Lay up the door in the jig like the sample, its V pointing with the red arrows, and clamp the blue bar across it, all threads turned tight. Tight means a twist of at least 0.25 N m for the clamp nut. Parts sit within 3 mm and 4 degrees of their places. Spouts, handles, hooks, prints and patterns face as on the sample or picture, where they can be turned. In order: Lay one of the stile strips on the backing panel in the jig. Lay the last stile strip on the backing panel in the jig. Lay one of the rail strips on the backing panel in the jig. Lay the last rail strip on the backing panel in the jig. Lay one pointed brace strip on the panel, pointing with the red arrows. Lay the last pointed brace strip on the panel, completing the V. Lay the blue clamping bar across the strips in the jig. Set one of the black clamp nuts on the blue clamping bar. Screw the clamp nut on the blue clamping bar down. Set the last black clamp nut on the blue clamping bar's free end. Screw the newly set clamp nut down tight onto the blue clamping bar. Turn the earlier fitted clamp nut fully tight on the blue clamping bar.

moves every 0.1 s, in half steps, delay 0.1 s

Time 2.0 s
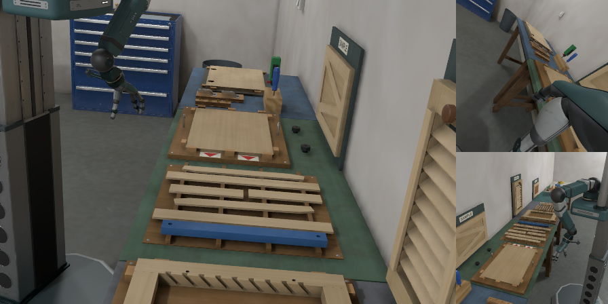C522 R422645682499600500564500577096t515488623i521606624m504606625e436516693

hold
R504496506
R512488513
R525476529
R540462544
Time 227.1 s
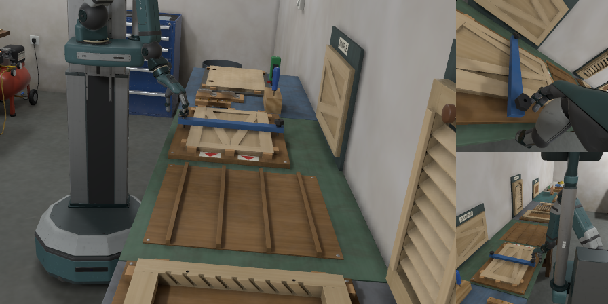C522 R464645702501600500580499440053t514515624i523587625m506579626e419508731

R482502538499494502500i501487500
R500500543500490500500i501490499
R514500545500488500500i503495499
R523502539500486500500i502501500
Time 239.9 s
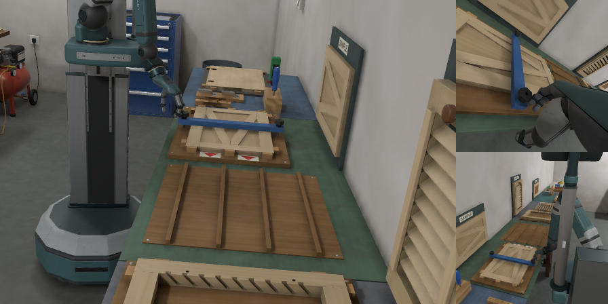C522 R460646704500600500580500440051t515515624i522583626m506579625e419508730

R510500549500488500500i501495499
R523500544500486500500i500503500
R534500539500486500500i500506501
R544504535501486503500
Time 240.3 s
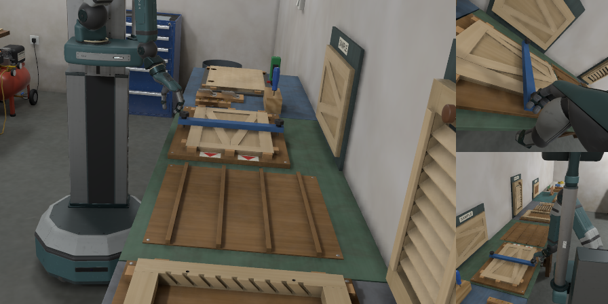C522 R461646714501600500585499447045t515515624i524575625m505575625e420507734

R550504516501490503500m502506501
R550504494m502505501
R542500476
R532500470500504500500t501501500i500499500m499500500
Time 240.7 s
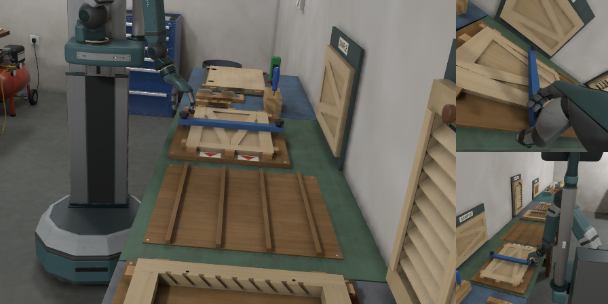C522 R471647715500600500588500452049t515515624i524578626m507580626e423509737

R519500475498500499500t501505499i500497499m499497499
R505500487495494502500t500502500i500498500m499496500
R499500491490488503500t500505500i500497500m500497500
R497502490486482503500t500499500i500501500m500499500
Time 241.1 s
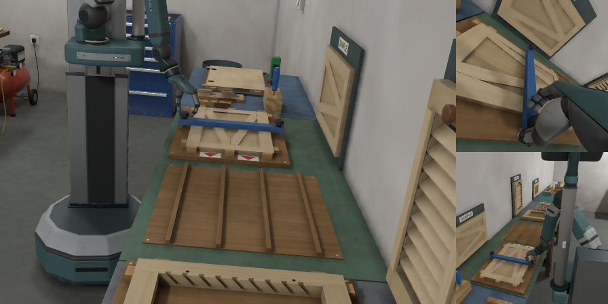C522 R474647710499600497589500454044t515518624i524576625m506577625e424510735

R498504488485480505500t500499500i500501500
R498502488484480507500
R498502488483480506500
R498502488483480504500
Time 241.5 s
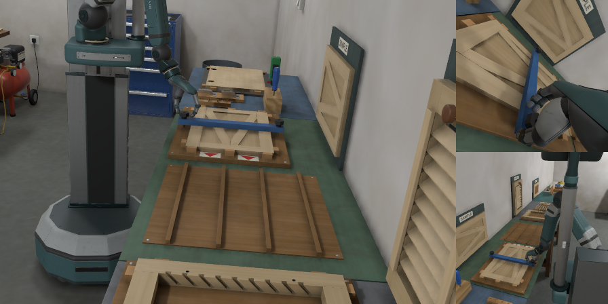C522 R474647707496599485595499468044t515517624i524577626m506577625e425511734

R498502488485480505500
R500502489485482505500
R499502491488484504500
R499502493490490503500
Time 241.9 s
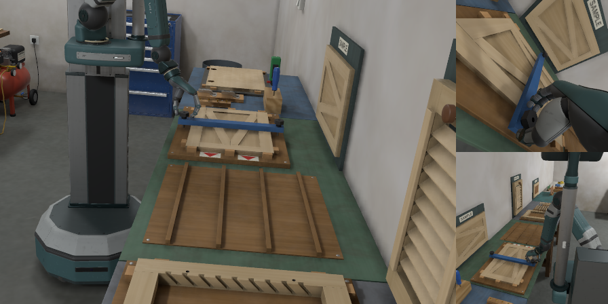C522 R474648705496596473598499482044t515517624i524577626m506577625e425512733

R500502496495494502500
hold
hold
Rt500504500i500495500m500495500
Rt500512500i500488500m500488500
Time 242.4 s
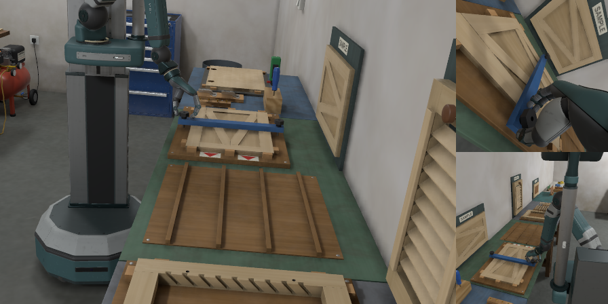C522 R474648704496595469599500486044t515517624i523577625m506577625e426512733

Ri500488500m500488500
Rt500501500i500499500m500501500
Rt501512497i500499499m500499498
Rt503526492i499492497m499492496
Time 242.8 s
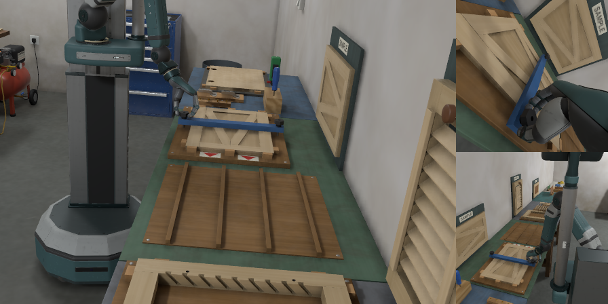C522 R474648704496595470599500486032t515521625i524568626m506569626e426512733

Rt504536487i498486495m499486494
Rt504533487i498486495
Rt504536486i498482495m500483494
Rm500484494
hold
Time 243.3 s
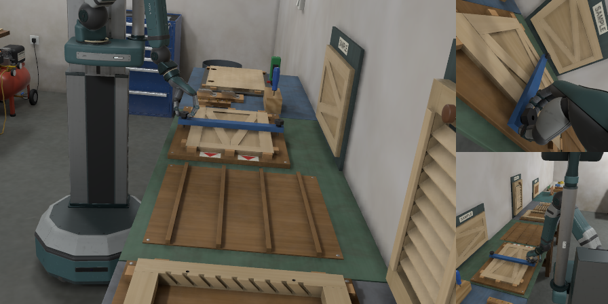C522 R473648704495595470599500486028t515524624i523568625m506568624e426512733

R503500499501502498500i498483495
R501500496507510499500
R502500494514518497500
R502498494517522496500
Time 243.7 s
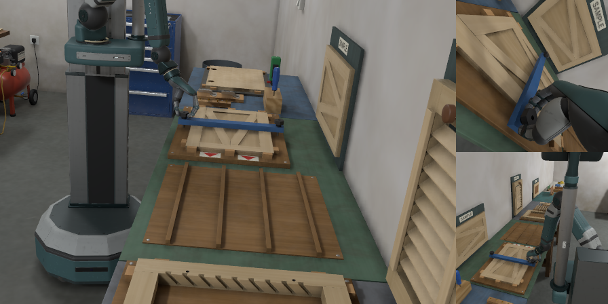C522 R473648704495596473598500481028t515524624i524567625m506568624e425512733

R501498492517524494500
R499500491517526494500
R499498491518528492500
R497498490518528492500
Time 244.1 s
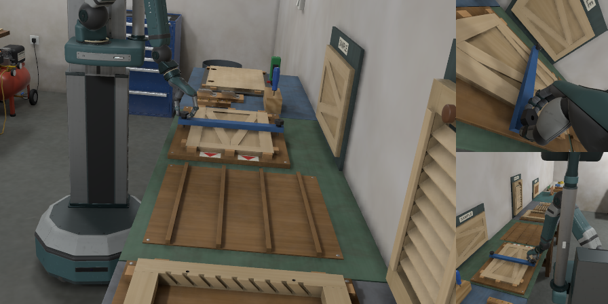C522 R474648704495599487593500464028t512524624i524566625m507568624e425512732

R496500488516528492500
R496500490516528492500t509536486i497485495
R494498489517530490500
R494500489515530489500
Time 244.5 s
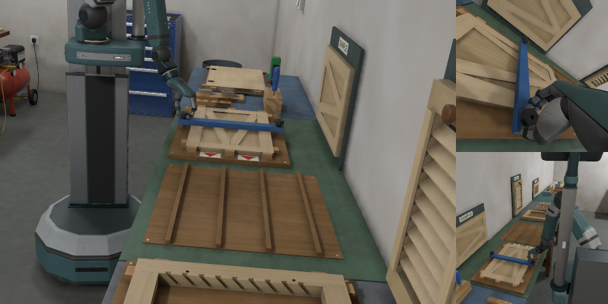C522 R473648704499600500584500446027t511524624i525566625m507568624e424512731

R494500489516530487500
R491500490514530486500t510536485i497484494
R491500490514528486500
R489500491514528486500
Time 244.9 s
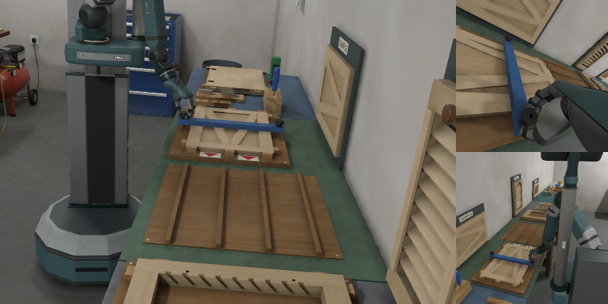C522 R473648703510599509572500430027t513525624i525566625m507568624e424512730

R489500491512526486500
R490500492509520489500
R490500492507514492500
R490500492507512494500t509535486i495482493m499483494
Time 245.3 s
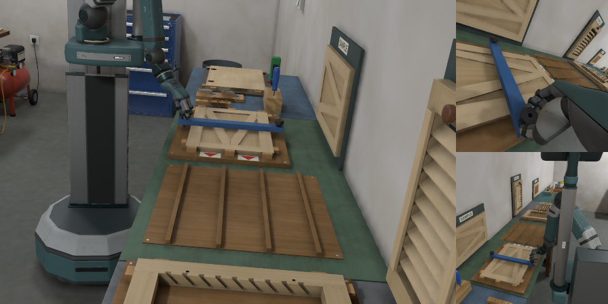C522 R473648703520597514561499421027t514525624i526567625m507568624e424513729

R490500492505512493500
R490500492505510493500
R490500494505512493500
R490500494508516490500
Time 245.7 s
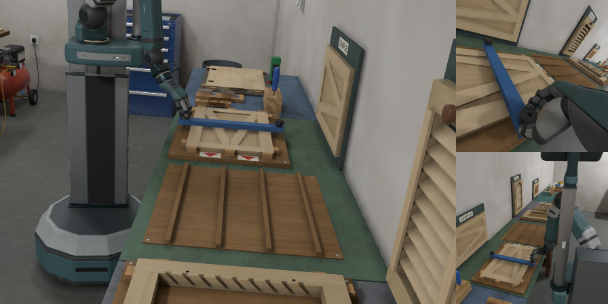C522 R473648703524596516556499417028t516525624i524568625m507568624e424513728

R488500493510520487500
R488500493506516490500
hold
hold
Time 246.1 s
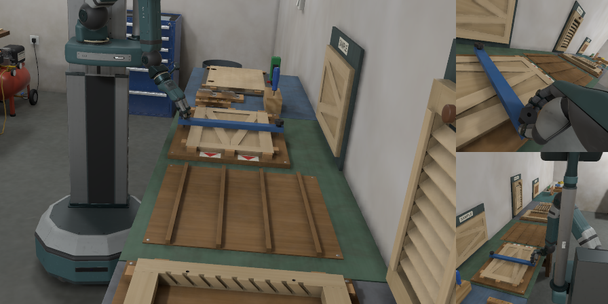C522 R473648703532593517548499412028t516525624i524568625m507568624e424514727

R498500499500500500500
hold
hold
hold
